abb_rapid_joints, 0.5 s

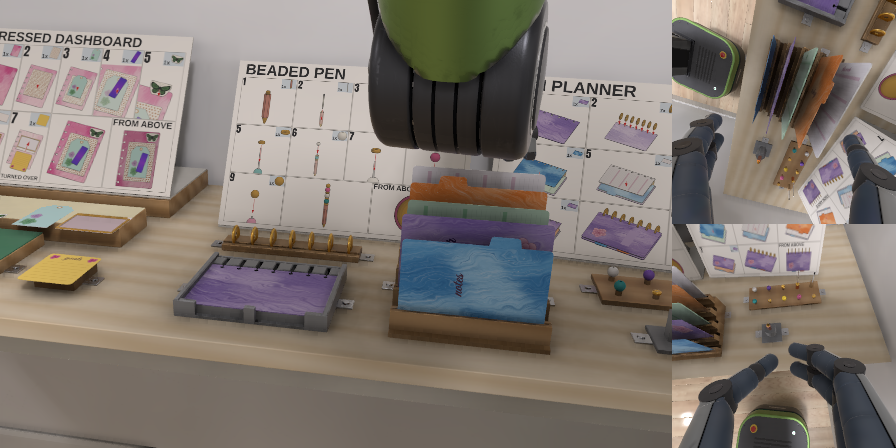R joints -8 -4 112 42 -77 78, 547 -85 225, 57 8 -82, 14 -99 0, 11, tips 0 -15 145, 12 13 146, -12 13 146. L joints -1 19 94 -10 -76 -157, 636 217 247, 0 -9 -100, 93 36 -3, 126, tips 0 75 145, 12 -74 147, -12 -74 147. Torso joints 772. Base. Camera -203 157 434, 89 28 -35, 31 -95 3
T_ROB_R: MoveAbsJ [-7.7,-3.6,111.9,41.6,-77.4,78.5], vmax, fine, tool0;
T_ROB_R: g_MoveTo 11.3;
T_ROB_R: Set_thumb [0.0,-14.9,145.4];
T_ROB_R: Set_index [11.5,13.5,146.2];
T_ROB_R: Set_middle [-11.5,13.5,146.2];
T_ROB_L: MoveAbsJ [-1.1,19.1,94.4,-10.3,-76.3,-157.1], vmax, fine, tool0;
T_ROB_L: g_MoveTo 126.1;
T_ROB_L: Set_thumb [0.0,75.2,145.4];
T_ROB_L: Set_index [11.5,-74.1,146.5];
T_ROB_L: Set_middle [-11.5,-74.1,146.5];
Set_torso [771.5];
Set_base [0.0,0.0,0.0];

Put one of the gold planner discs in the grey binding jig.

T_ROB_R: MoveAbsJ [-7.9,-3.5,111.8,41.4,-77.3,78.7], vmax, fine, tool0;
T_ROB_R: g_MoveTo 12.0;
T_ROB_R: Set_thumb [0.0,-15.3,145.7];
T_ROB_R: Set_index [11.5,14.0,146.3];
T_ROB_R: Set_middle [-11.5,14.0,146.3];
T_ROB_L: MoveAbsJ [-0.9,19.1,94.2,-10.2,-76.1,-157.1], vmax, fine, tool0;
Set_base [11.5,48.9,0.0];
